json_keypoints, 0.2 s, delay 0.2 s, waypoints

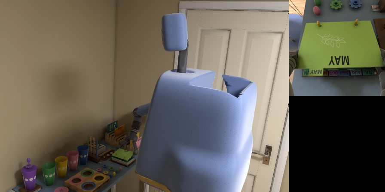R 680 -546 49, -4 61 -79, 100 -5 -9, 143, tips 0 -78 177, 15 82 176, -15 94 176. Base. Camera -346 992 1034, 48 -84 -26, -86 -51 6
{"arm": {"points": [685.0, -619.9, 144.1, 599.2, -542.3, 56.4, 761.7, -550.3, 42.4], "thumb": [0.0, -78.1, 177.5], "index": [15.2, 81.7, 175.8], "middle": [-15.2, 93.7, 176.4]}, "base": [0.0, 0.0, 0.000]}

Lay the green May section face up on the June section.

{"arm": {"points": [684.9, -619.9, 144.5, 596.3, -542.0, 57.1, 764.5, -550.4, 42.6], "thumb": [0.0, -81.6, 177.7], "index": [15.2, 85.1, 176.1], "middle": [-15.2, 96.7, 174.4]}}
